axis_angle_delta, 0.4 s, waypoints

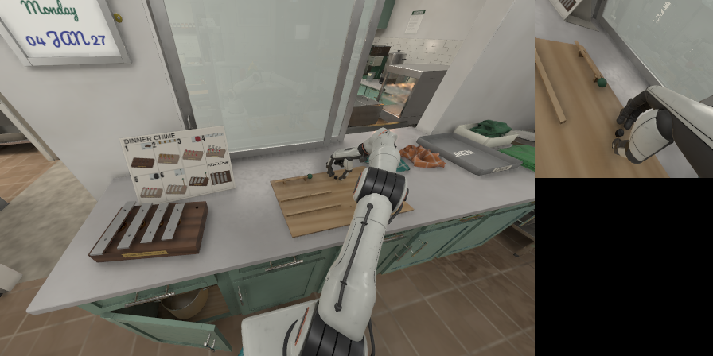R 692 -398 951, 0 1 -100, 86 52 1, 33, tips 21 38 176, 34 92 178, 9 92 178, -14 57 94, -30 56 84. Base. Camera 26 136 1563, 75 -16 -64, -21 -98 0

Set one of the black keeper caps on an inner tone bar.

position: 0.0 0.0 -0.2; gripper: 2.0; thumb: 0.0 0.6 0.0; index: 0.0 -0.8 0.0; middle: 0.0 -0.8 0.0; ring: 0.0 0.0 0.0; little: 0.1 0.0 -0.1
